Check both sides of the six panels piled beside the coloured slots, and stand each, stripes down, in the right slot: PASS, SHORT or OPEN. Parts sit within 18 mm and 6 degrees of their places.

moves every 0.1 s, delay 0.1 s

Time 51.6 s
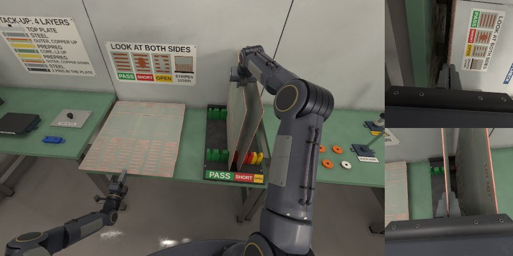C547 R556628436504587550600500491002e563567328 L413719375509501600500400501001e385658272 E486547

hold
hold
R500501499
hold
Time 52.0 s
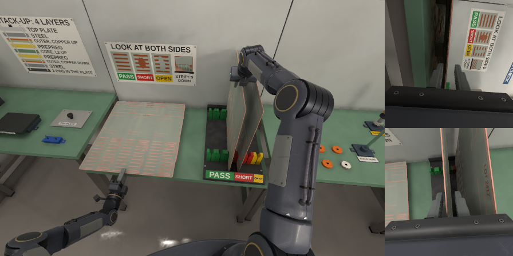C547 R556628436504586550600500491024e563567329 L413719375509500600500400500022e385658272 E486547

R501499499 L501499501
R500493496 L501499508
R500485494 L502499517
R499476491 L503499525
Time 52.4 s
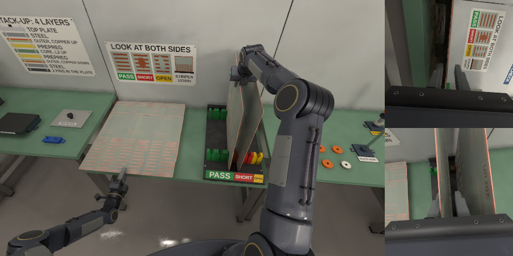C547 R556626435505586550600500491024e563566328 L413719377509500600500400500022e385658273 E486547

R500469489 L503499530
R499465485 L503499528
R498463481499499502500 L502499521500500500478
R496468474498498504500 L501499510
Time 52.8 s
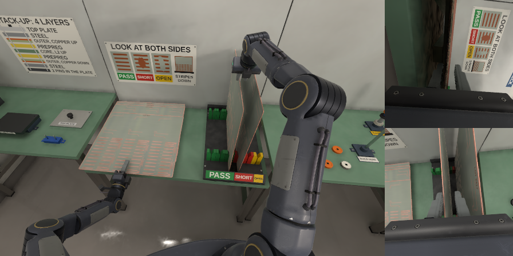C547 R555614430504586550600500491024e563561324 L414719389509500600500400500022e392659281 E486547

R496474467498497507500 L500499503
R495480462498497509500
R494485459497496510500e519483470
R493489458496496510500e519486469
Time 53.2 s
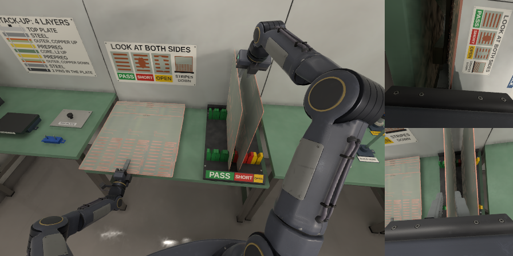C547 R554604417493588548599510495024e568552313 L414719391509500600500400500001e394659284 E486547

R493492457496496511500
R493494456496495512500
R493496455496495512500 L500497499501500500500
R494497455496495512500 L501496498503500500500
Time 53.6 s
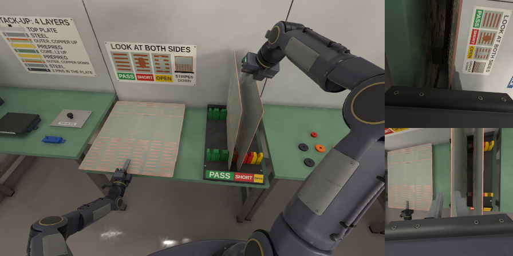C547 R550600397474587541596528501024e576544295 L414719391509500600500400500002e394659284 E486547

R494498455496495512500 L503494497505500499500
R495500456496495513500 L510491493506500499500
R496501457496495513500 L518486489
R497503459496495513500 L520474484507500500500e490500488
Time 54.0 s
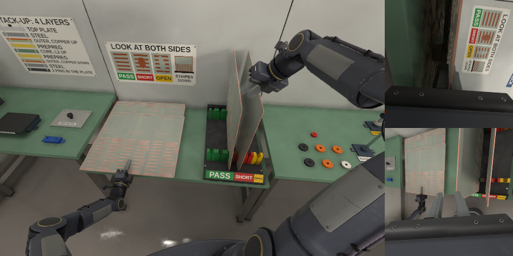C547 R548600381458584535590543505024e578540284 L417718389509500600500400500002e393659283 E486547

R498504460496494513540 L519460481508501499500e483494484
R500506462496494514540 L511449479511502499500
R501508463495494514540 L506445476512503498500
R503510467495495513540 L496448473514507498500
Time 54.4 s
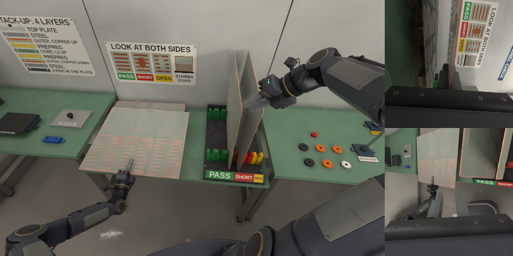C547 R548603364438575525578561509033e576538274 L424700380511492599499400492002e383653275 E486547

R503511469496495513540 L489452470515512497500
R505512471496495513540 L484460471515514497500
R506514472496494513540 L483466472514515497500
R507516475496494513534 L484472475513515496500
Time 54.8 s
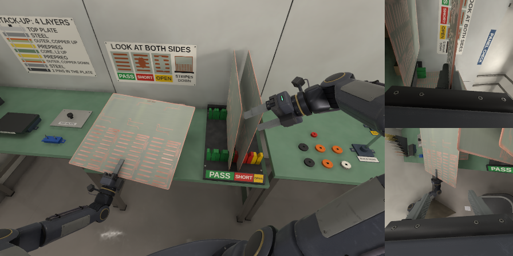C547 R550608352424563516564576511091e577538274 L418684368531476592492403478002e374639269 E486547

R509517477496495513500 L485474478512515495500
R509518478495495513500 L488476480511515495500
R509519478495494513500 L490475482511516494500
R509519480496494513500 L494476486511515493500
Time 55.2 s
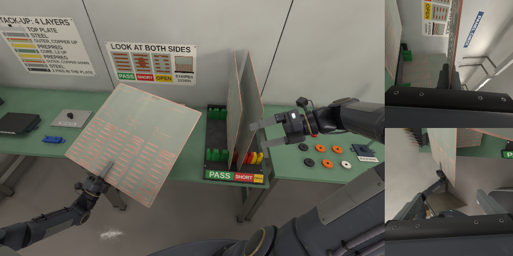C547 R553615344413550507550586510110e580540278 L414676360548465580482406470002e372634268 E486547

R509519481496495513500 L498477489510515492500
R508521480496495513500 L502477491510516492500
R507522482496495513500 L506477494509515492500
R505524485496494513500 L510477496508515491500e508510511
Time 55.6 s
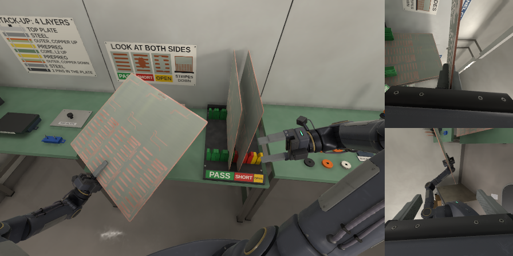C547 R556625335405530497530595508110e591549289 L414667356564451559465413466002e374633273 E486547

R504526487496494513500 L514477497507516490500e510510514
R502525491497495511500 L518478499507515490500
R501524493497496510500 L522478501507515489500
R500519495498497508500 L524478502506515490500
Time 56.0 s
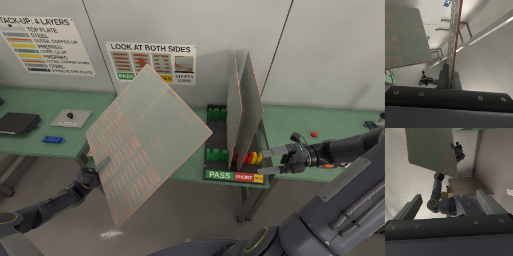C547 R557634332402515490514599505110e598559296 L419659355570441542450419469002e377634278 E486547

R499514496498498505500 L524480502504515490500
R499507497499499502500 L520483501503511491500
L514487500502507492500
R500500499500500500500 L507492500502503495500
